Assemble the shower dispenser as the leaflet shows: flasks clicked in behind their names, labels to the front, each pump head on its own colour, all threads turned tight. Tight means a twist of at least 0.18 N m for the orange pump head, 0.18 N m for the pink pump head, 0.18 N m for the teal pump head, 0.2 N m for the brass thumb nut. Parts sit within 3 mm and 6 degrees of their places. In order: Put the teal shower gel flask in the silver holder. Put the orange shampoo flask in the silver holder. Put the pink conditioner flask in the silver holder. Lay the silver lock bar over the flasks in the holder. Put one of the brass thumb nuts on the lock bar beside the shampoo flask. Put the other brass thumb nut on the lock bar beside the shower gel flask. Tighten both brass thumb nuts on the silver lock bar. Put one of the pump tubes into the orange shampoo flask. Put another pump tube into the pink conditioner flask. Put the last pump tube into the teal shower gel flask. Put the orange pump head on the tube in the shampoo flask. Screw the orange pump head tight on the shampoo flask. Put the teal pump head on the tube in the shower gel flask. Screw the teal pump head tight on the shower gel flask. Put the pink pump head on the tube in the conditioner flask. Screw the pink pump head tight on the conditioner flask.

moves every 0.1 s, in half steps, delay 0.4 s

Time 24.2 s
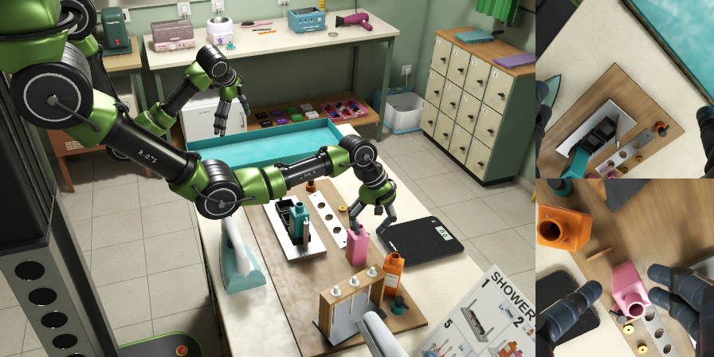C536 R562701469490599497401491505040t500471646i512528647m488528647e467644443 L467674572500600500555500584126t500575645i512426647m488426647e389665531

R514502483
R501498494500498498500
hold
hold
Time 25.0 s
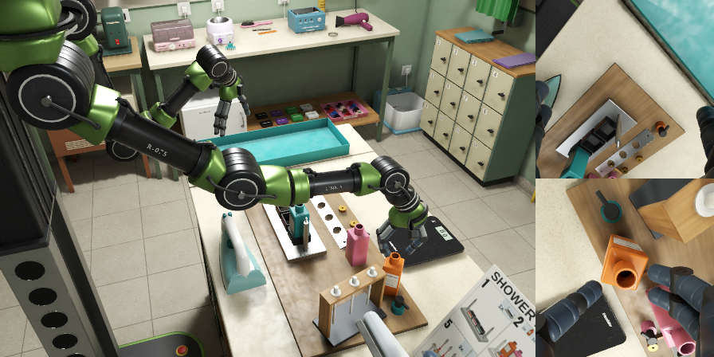C536 R577705457492600498400492499040t500471646i512528647m488528647e480634438 L467674571500600500555500584126t500575645i512426647m488426647e389665531

R495540503498500500500
R495532503
hold
R496506499
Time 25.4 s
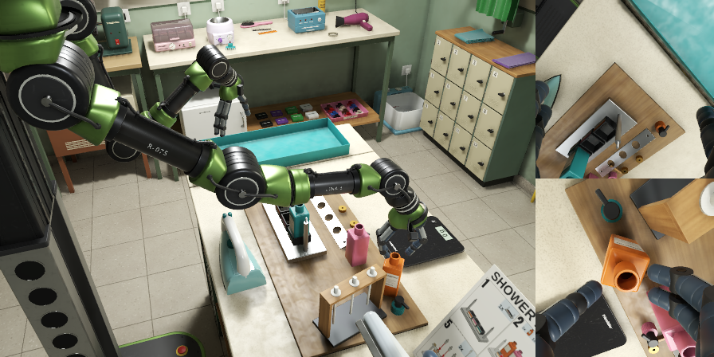C536 R577708457492600498400492499040t500471646i512528647m488528647e480633438 L467674571500600500555500584126t500575645i512426647m488426647e389665531

hold
hold
hold
hold
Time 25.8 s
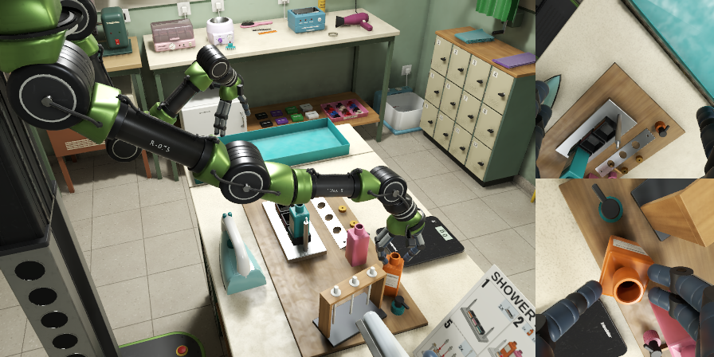C536 R577713457492600498400492499040t500471646i512528647m488528647e482630439 L467674572500600500555500584126t500575645i512426647m488426647e389665531

hold
R494496499
hold
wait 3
Rt500505500i500495500m500495500
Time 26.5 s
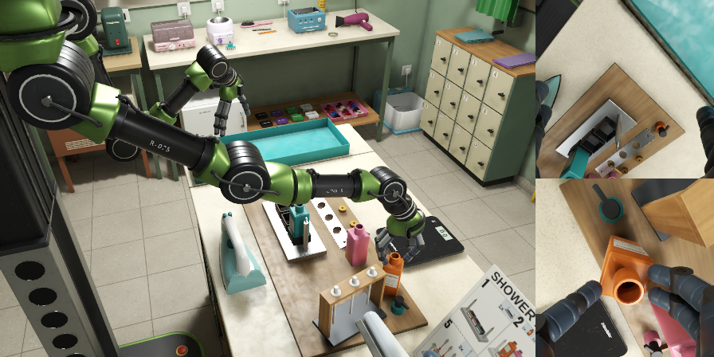C536 R577713457492600498400492499040t500471646i512528647m488528647e482630439 L467674572500600500555500584126t500575645i512426647m488426647e389665531

hold
Rt500505500i500495500m500495500
Rt500505500i500495500m500495500
Rt500505500i500495500m500495500
Rt500505500i500495500m500495500
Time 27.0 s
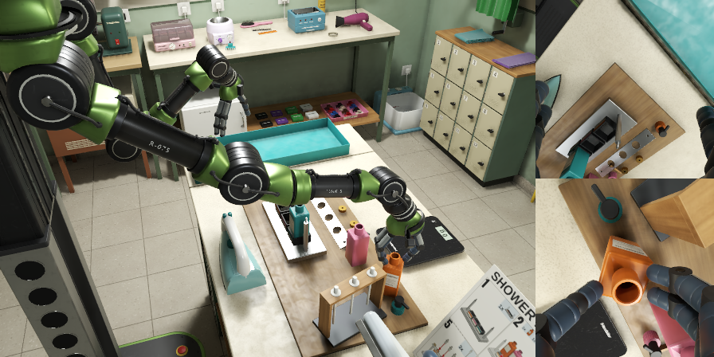C536 R576713457492600498400492499036t500473646i512526647m488526647e482631439 L467674572500600500555500584126t500575645i512426647m488426647e389665531

Rt500500499i500494500m500495500
Rt500499500i500494500m500499500
Rt500498500i500494500m500502500
Ri500494500m500502500
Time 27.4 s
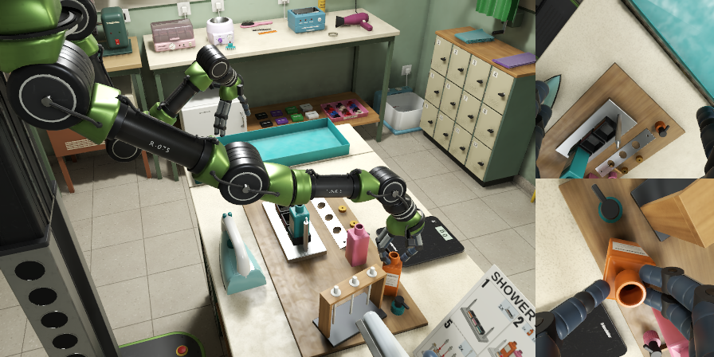C536 R576713457492600498400492499025t500479646i512521647m488521647e482631439 L467674572500600500555500584126t500575645i512426647m488426647e389665531

Rt500505499i500496499m500495499
Rt500514495i500491496m500488496
Rt500516494i500490495m500487496
Rt500515494i500487494m500489496
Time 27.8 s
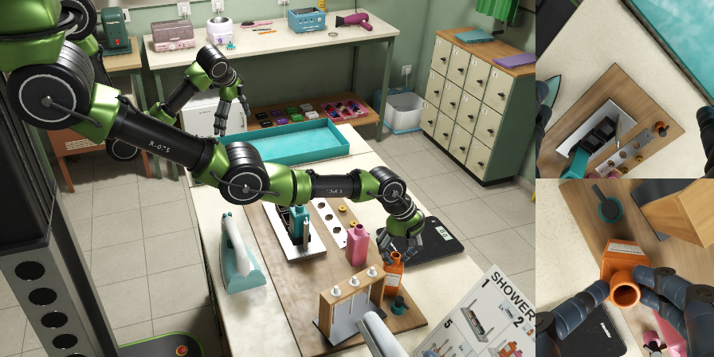C536 R576713457492600498400492499022t500478646i512515647m488519647e482631439 L467674572500600500555500584126t500575645i512426647m488426647e389665531

R496482499t500517493i500485493m500487495
R496456499t500520491i500482492m500485494
R496422499
R496394499m500485494
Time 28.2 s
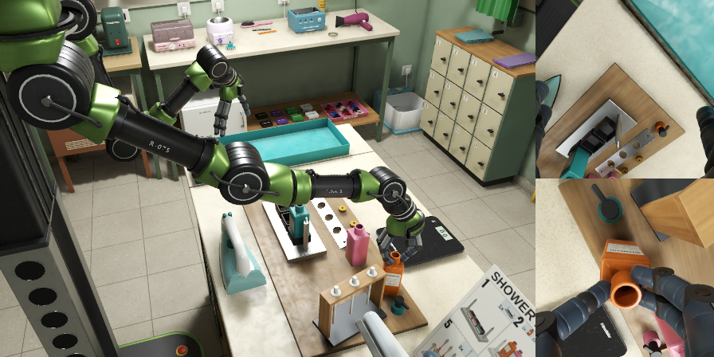C536 R576713457492600498400492499016t500481644i512514647m488515646e482631439 L467674572500600500555500584126t500575645i512426647m488426647e389665531

R493374505500502500500t500520491i500481491m500483493
R485368513500506500500t500523489i500479490m500481492
R470376530500512500500t500526487i500477489m500479491
R449392552500518502500t500527486i500476488m500478490
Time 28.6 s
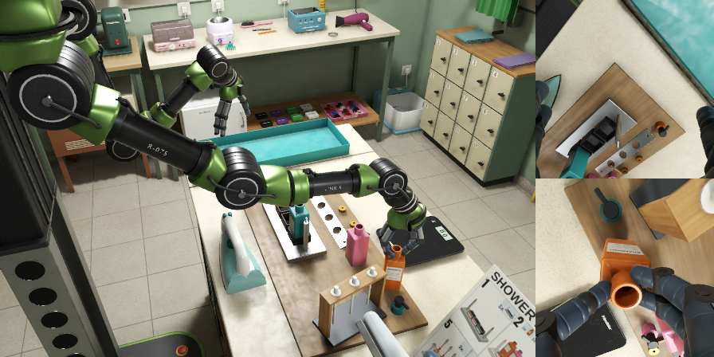C536 R577705457493600498400493499015t500482644i512513646m488515646e480633438 L467674572500600500555500584126t500575645i512426647m488426647e389665531

R432418573500524502500
R418444588500528502500
R410468596500532500500
R407480602500534500500
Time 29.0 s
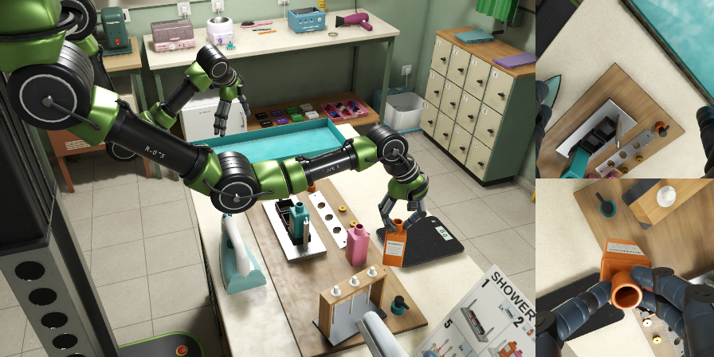C536 R574684460493600498400494503015t500482644i512513646m488515646e477636439 L467674571500600500555500584126t500575645i512426647m488426647e389665531

R407488602500534500500
R407490602500534502500
R405492601502534502500
R405490601502534502500
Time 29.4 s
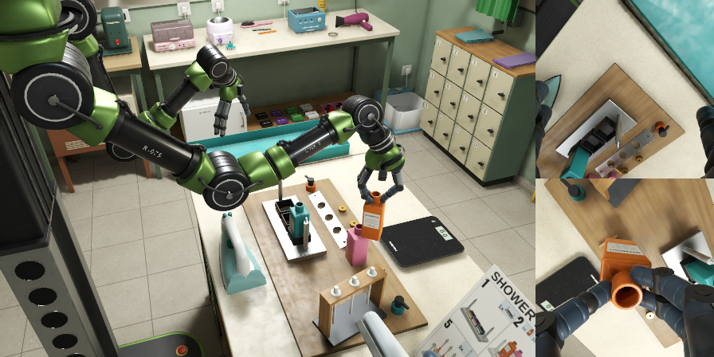C536 R561675475493600499402494520015t500483644i512513646m488515646e471640445 L467674572500600500555500584126t500575645i512426647m488426647e389665531

R407490600500534500500
R407488600500534500500
R407488600500534500500
R407490600500534502500
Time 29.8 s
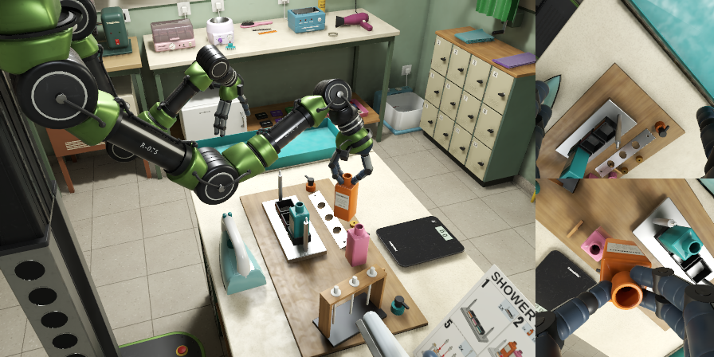C536 R545673492493600501408493539015t500483644i512513646m488515646e464643454 L467674572500600500555500584126t500575645i512426647m488426647e389665531

R407494600500534502500
R408502598502534502500
R413520593502532502500
R422550583502528502500t500526487i500475487m500477489
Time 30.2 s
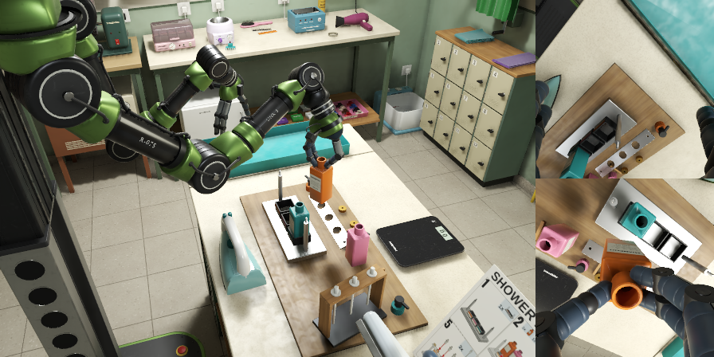C536 R530672510494600503418493556014t500483644i512513646m488515646e458642462 L467674572500600500555500584126t500575645i512426647m488426647e389665531

R438580564500522502500
R458604540
R475610519502508500500
R488598506502504500500
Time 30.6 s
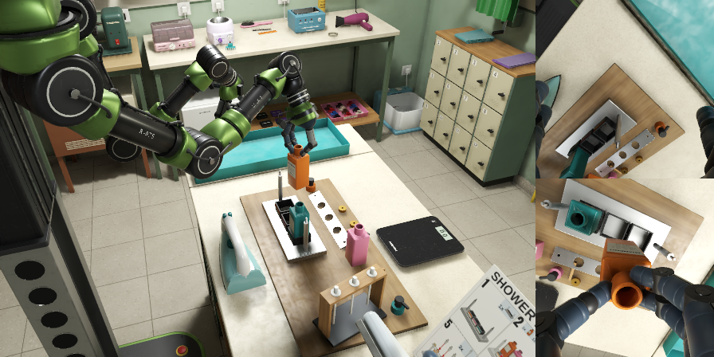C536 R515674527494600504430492571015t500483644i512513646m488515646e453639472 L467675572500600500555500584126t500575645i512426647m488426647e389665531

R494568499
R497536497
hold
R498502498
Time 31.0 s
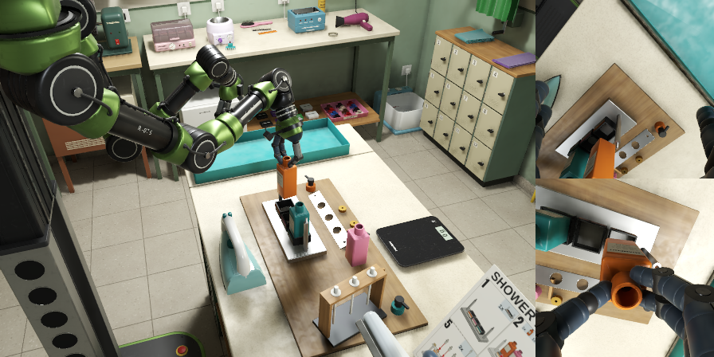C536 R508691534493600504436492577014t500483644i512513646m488515646e450639475 L467675572500600500555500584126t500575645i512426647m488426647e389665531

hold
hold
hold
hold
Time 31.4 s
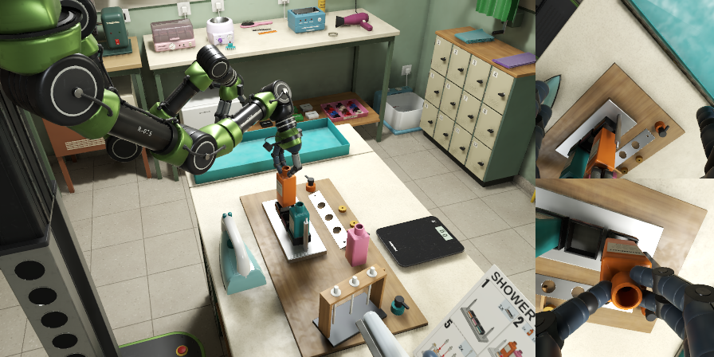C536 R508697534493600505437492577014t500483644i512513646m488515646e449639475 L467675572500600500555500584126t500575645i512426647m488426647e389665531

R501498496
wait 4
R497498495500508500500
R495498495502516498500
R493500494502522498500
R493502494502522498500
R493504494502516500500
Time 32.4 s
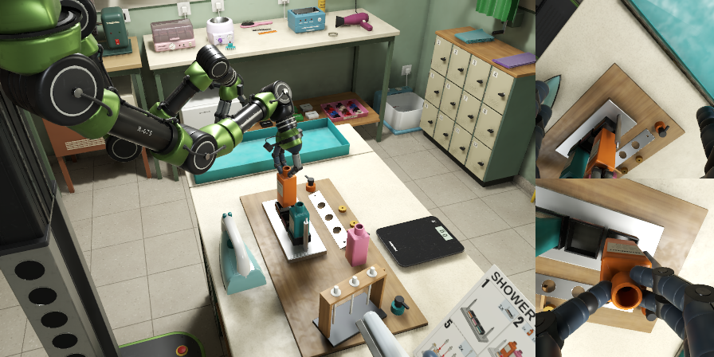C536 R508698534493600505437492577014t500483644i512513646m488515646e450639475 L467675572500600500555500584126t500575645i512426647m488426647e389665531

R497508495
R497512495
R499512496
R498512498
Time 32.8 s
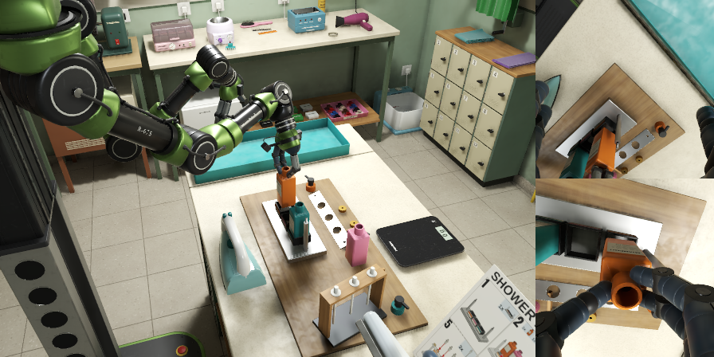C536 R508698534495600507445492583014t500483644i512513646m488515646e450639475 L467675572500600500555500584126t500575645i512426647m488426647e389665531

R498512498t500525488m500476488
R498512498
R498512498
R498512498
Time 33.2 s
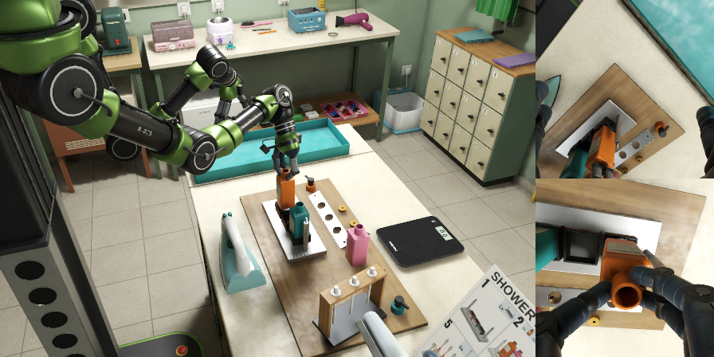C536 R507700534494600507448491585014t500483644i512513646m488515646e450639475 L467675572500600500555500584126t500575645i512426647m488426647e389665531

R498514498
R497514497
R497514495
R497512495
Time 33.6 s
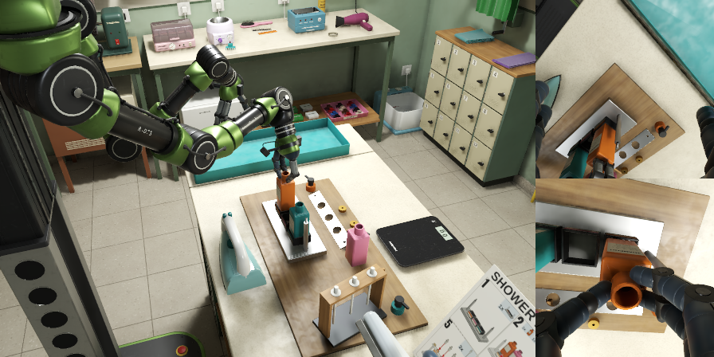C536 R507702534494600507448491585014t500482644i512513646m488515645e450639475 L467675572500600500555500584126t500575645i512426647m488426647e389665531

R499512496
R498512498
R498512498
R498514498
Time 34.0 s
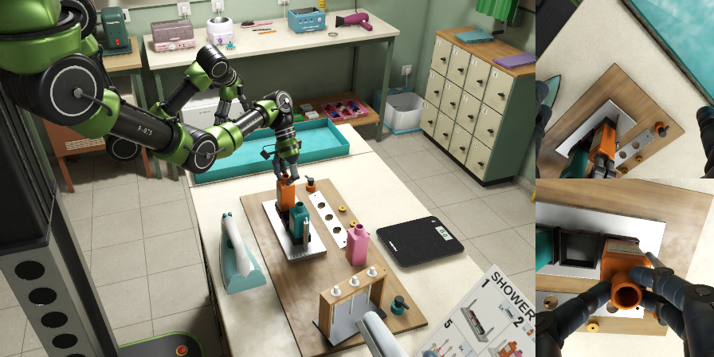C536 R507705534494600507448491585014t500482644i512513646m488515645e450639475 L467675572500600500555500584126t500575645i512426647m488426647e389665531

R498514498
R497516495
R497522495
R497526495500500500500
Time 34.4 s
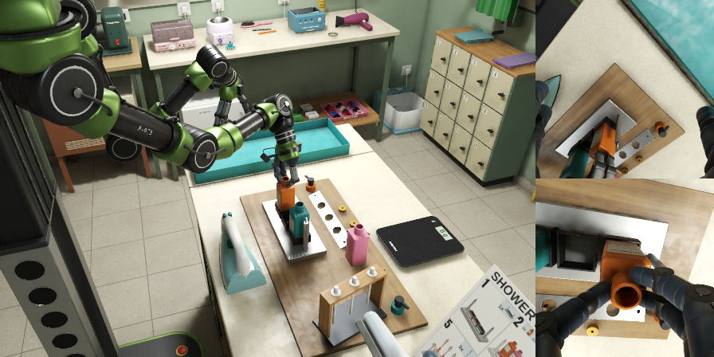C536 R507707534494600507448491585014t500482644i512513646m488515645e450638475 L467675572500600500555500584126t500575645i512426647m488426647e389665531

R497530495t500527486i500477489m500478490
hold
R500500498
hold
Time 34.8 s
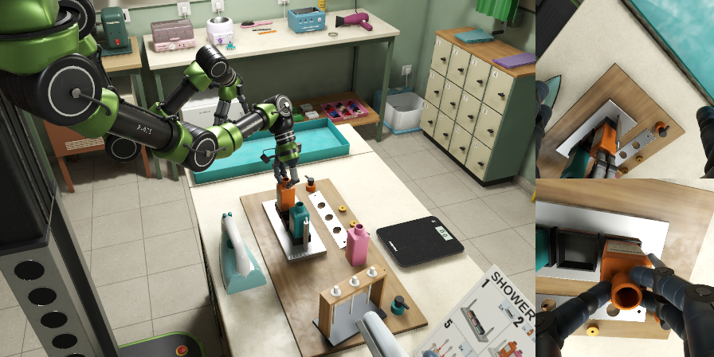C536 R507708534495600507448491585014t500483643i512513646m488515645e451637476 L467674572500600500555500584126t500575645i512426647m488426647e389665531

R500500498
R498500498
hold
hold
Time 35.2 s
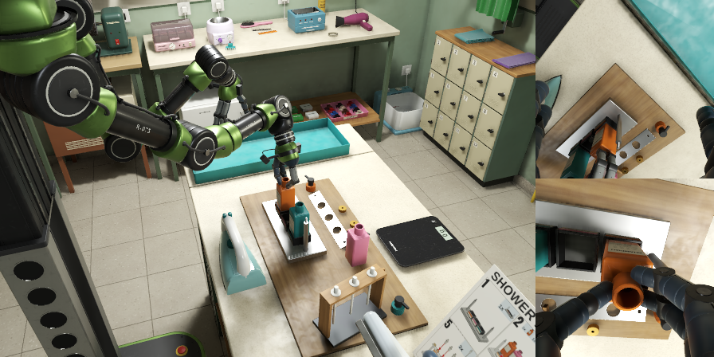C536 R507708534496600507448492585014t500483643i512514646m488516645e451637476 L467674571500600500555500584126t500575645i512426647m488426647e390665531

R498498498
hold
hold
hold
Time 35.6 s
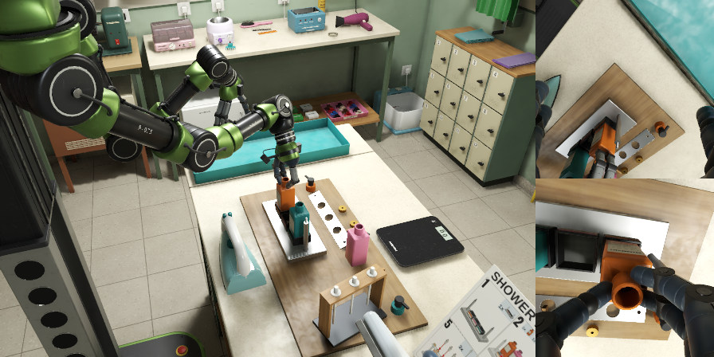C536 R507708534495600507448491585014t500483643i512514646m488515645e450638476 L467675572500600500555500584126t500575645i512426647m488426647e389665531

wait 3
R498498498
Rt500521490i500482492m500483493
Rt500507497i500494498m500494498
Rt500499500i500501500m500501500
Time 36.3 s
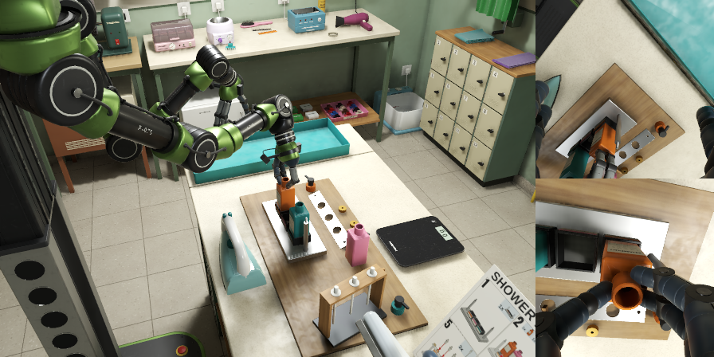C536 R507708534495600507448491585016t500482643i512514646m488516646e450638476 L467674572500600500555500584126t500575645i512426647m488426647e389665531

Rt500498500i500502500m500502500
Rt500498500i500503500m500503500
Rt500497500i500504500m500504500
Rt500490501i500513500m500510500
Rt500487502i500511500m500509501
Rt500486502
Rt500494502
R499494496t500502501
R497476495t500505500
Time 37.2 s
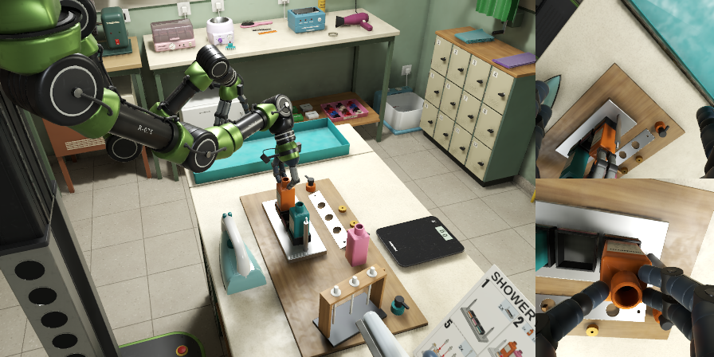C536 R507708534495600507448491585031t500476643i512523647m488523646e450638476 L467674572500600500555500584126t500575645i512426647m488426647e389665531

R499450494
R507420487
R518402477500502500500
R541408456
